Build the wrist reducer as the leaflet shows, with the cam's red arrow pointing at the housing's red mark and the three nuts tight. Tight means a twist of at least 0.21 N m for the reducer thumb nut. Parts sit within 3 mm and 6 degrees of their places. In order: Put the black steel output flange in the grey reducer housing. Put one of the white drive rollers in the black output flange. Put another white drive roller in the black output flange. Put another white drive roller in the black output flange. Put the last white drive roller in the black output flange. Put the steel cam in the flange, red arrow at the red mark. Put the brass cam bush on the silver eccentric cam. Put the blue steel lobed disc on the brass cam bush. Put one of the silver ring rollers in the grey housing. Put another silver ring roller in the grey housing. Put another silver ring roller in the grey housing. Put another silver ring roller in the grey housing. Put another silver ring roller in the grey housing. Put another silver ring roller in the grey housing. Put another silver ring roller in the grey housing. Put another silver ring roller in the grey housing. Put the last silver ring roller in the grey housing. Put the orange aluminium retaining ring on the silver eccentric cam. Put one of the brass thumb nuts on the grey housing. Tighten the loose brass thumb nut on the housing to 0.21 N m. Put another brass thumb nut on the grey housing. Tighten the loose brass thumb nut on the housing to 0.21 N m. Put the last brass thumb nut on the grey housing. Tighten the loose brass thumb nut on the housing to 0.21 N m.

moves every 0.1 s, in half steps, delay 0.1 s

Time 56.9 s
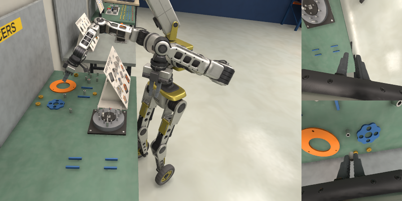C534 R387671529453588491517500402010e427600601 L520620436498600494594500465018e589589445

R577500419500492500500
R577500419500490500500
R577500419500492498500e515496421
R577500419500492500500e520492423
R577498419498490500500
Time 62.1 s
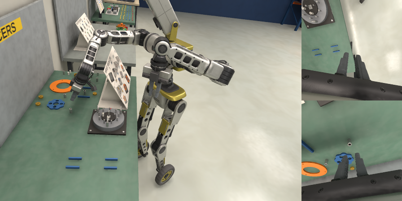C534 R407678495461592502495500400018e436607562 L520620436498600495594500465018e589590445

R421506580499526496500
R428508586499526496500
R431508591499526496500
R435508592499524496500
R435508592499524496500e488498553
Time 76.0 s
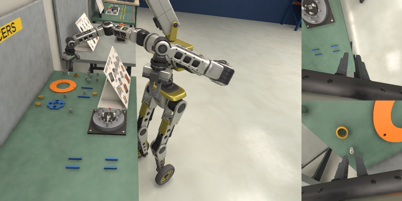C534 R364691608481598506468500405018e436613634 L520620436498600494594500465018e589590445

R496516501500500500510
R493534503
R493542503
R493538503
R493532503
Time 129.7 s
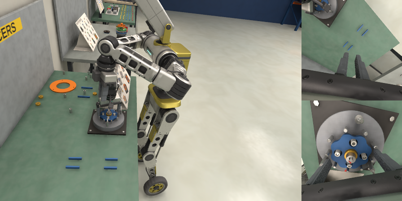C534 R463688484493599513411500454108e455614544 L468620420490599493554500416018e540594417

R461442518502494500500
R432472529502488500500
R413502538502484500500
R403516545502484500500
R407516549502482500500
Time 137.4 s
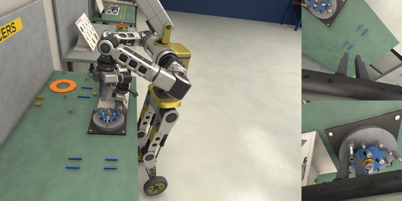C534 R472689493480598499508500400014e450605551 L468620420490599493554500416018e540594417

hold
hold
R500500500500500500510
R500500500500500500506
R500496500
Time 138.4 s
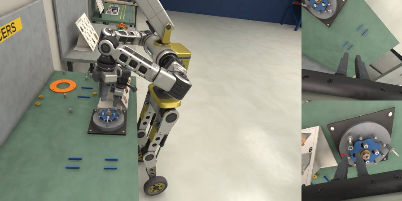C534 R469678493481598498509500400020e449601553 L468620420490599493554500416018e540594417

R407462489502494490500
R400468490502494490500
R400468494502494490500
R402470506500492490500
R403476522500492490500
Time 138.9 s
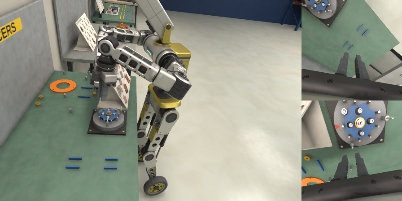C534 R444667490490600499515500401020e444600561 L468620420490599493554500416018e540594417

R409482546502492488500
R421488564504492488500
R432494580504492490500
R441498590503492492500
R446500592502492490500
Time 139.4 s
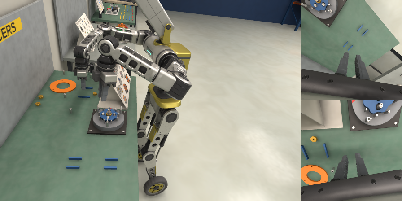C534 R422664506501600501522500402020e439602574 L468620420490599493554500416018e540594417

R448500593504494490500e489500567
R446500592504494490500e494498562
R446500592504492490500
R446500594504492490500
R448500595504494490500
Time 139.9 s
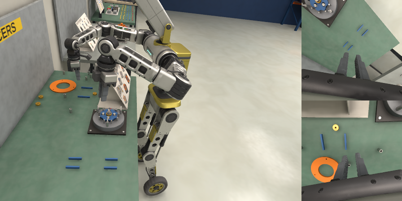C534 R407664531510599503529500404020e436602592 L468620420490599493554500416018e540594417

R452502595504494490500
R459506599504494488500
R475516601504492488500
R495526603504492490500
R520534599504492490500
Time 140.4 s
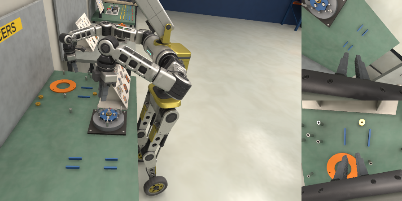C534 R397666558519598507535500406020e436605604 L468620420490599493554500416018e540594417

R540540592506492491500
R551544585506492491500e522510573
R555546584504494488500e527506569
R557546582504494488500e529514568
R554546578504494490500e530518564
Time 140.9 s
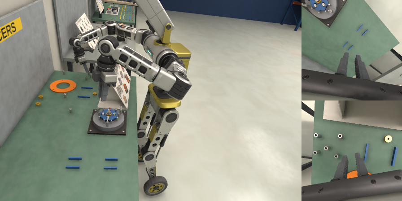C534 R409678582527595512541500409020e442608625 L468620420490599493554500416018e540594417

R543546558503496494500e525516545
R531546535503498496500e514512525
R516528515e507508509
hold
R500500500
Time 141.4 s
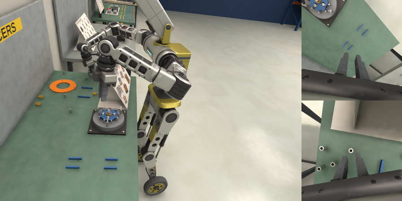C534 R418688593531594515544500410020e447612635 L468620420490599493554500416018e540594417

hold
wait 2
R506518503500500500512
R511536508
R513542510
R511538508
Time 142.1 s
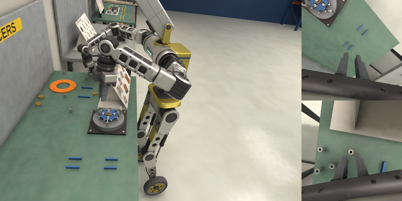C534 R419691594531594515544500410020e447613635 L468620420490599493554500416018e540594417

R511534506
R510528504
R506516503
hold
R500500500
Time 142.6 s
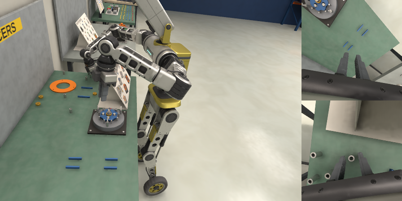C534 R421699596531594515544500410032e448617636 L468620420490599493554500416018e540594417

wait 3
R500500500500498500468
hold
R500500500500500500500
hold
R496484497
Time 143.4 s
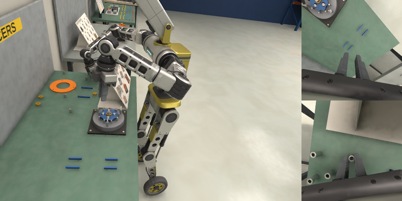C534 R421699596531594515545500410015e448617636 L468620420490599493554500416018e540594417

R487458494
R477438478500504500500
R474430459500512500500
R474432439500520500500
R475438421500530500500
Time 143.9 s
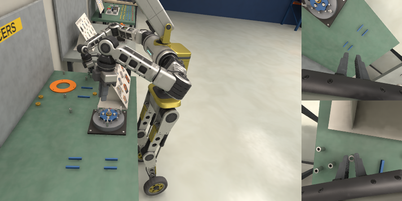C534 R417688591531594514541500409015e446613634 L468620420490599493554500416018e540594417

R476442411500534500500e469478440
R477442407500536500500e470478436
R475444405500536500500e475478433
R475446407500536500500
R477446407500536500500
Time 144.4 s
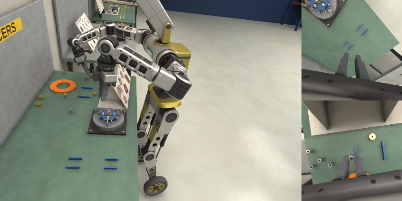C534 R411672567534594504511500401015e439607618 L468620420490599493554500416018e540594417

R479444405500536500500
R485450404500536500500
R496458402500536502500
R511470398498536502500
R523480398498536500500
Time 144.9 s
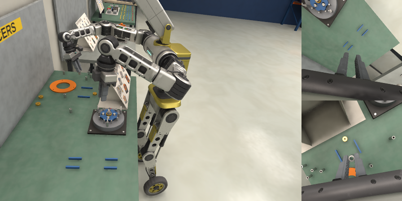C534 R406658542533594493477501403015e436603600 L468620420490599493554500416018e540594417

R533488400500536500500
R543494400500536500500e503488458
R549498401500536500500e505486458
R551500401498536500500
R554504406500536500500
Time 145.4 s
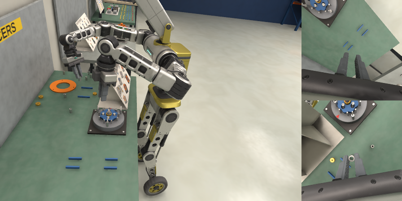C534 R416655514529594482447501416015e436600587 L468620420490599493554500416018e540594417

R561506413500538500500
R570512422500538502500
R576518433498538502500
R582524445498536500500
R591528454500536498500
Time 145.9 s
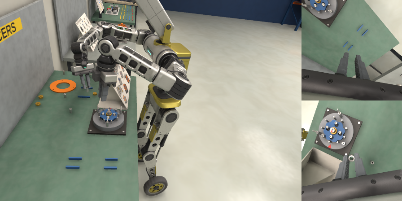C534 R434658492520594473421500439015e438598577 L468620420490599493554500416018e540594417

R595534463500536500500e515472470
R595534465500536500500
R595532467500536500500
R595534467500538500500
R590536470500536500500
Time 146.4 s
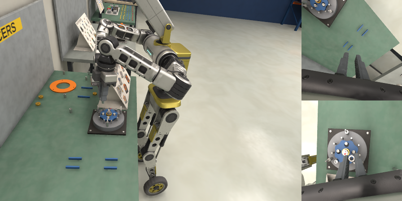C534 R459666481511594468405500468015e443592567 L468620420490599493554500416018e540594417

R583538473500534498500
R562544480498526498500
R532552489
R511542496e503526482
R502520500500500500500e497520493
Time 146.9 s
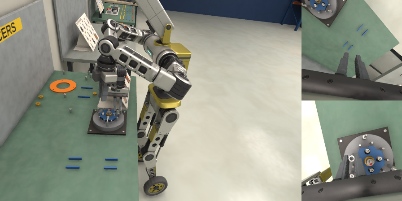C534 R477678475503594466400500492015e453589552 L468620420490599493554500416018e540594417

hold
hold
hold
R498506498
R498512498e494520499
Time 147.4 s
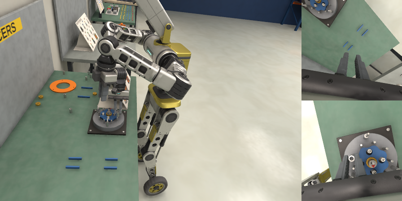C534 R478681475503594466400500492015e452592551 L468620420490599493554500416018e540594417

R500514498e492526501
R498512500e494520501
R500518500e496518499
R500526500e494530499
R500528500e492538501
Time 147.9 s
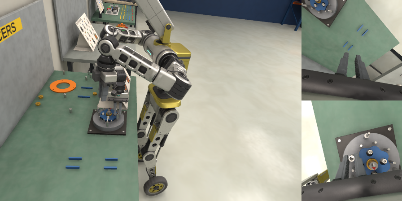C534 R477685475503594466400500492015e451597551 L468620420490599493554500416018e540594417

R500524500e494530501
R500514500e498518498
hold
hold
hold
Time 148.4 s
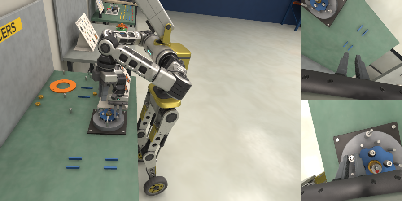C534 R477689475503594466400500492015e450603551 L468620420490599493554500416018e540594417

R500500500500500500510
R500500500500500500505
hold
hold
R500484500
R500454500
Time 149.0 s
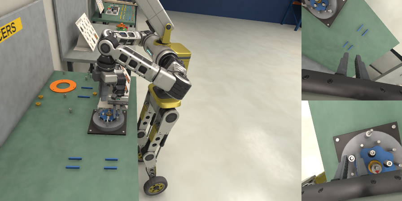C534 R477689475503594466400500492020e450603551 L468620420490599493554500416018e540594417

R483438503502496500500
R456442507502488500500
R425458510502482500500
R405476513502476500500
R394488515502474500500
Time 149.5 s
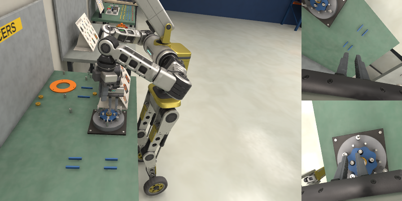C534 R469676476505594467401500484020e446598558 L468620420490599493554500416018e540594417

R392490517502472500500
R396492525502470500500
R400492540502470500500
R409494558502470502500
R421496574501468504500
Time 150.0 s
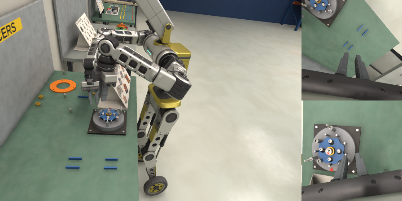C534 R440673483513595471409500459020e440606569 L468620420490599493554500416018e540594417

R435498587502470502500
R448500595502472502500
R453500602504472503500
R454500604504472503500
R455500602502472502500e497494568
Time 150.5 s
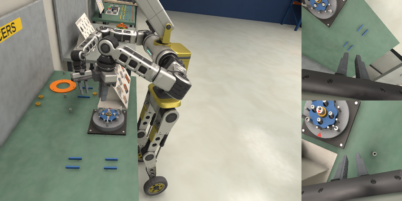C534 R423673506518596477423499436020e436608586 L468620420490599493554500416018e540594417

R457502602502472502500
R457500602502472502500
R455500602502472500500
R455500602502472500500
R455502602504474503500
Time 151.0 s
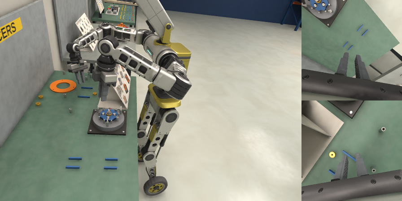C534 R411673534521596483442499419020e436608604 L468620420490599493554500416018e540594417

R455502602504474503500
R454500604502472502500
R456500604502472502500
R458502605502472502500e509494530
R470504607502470502500
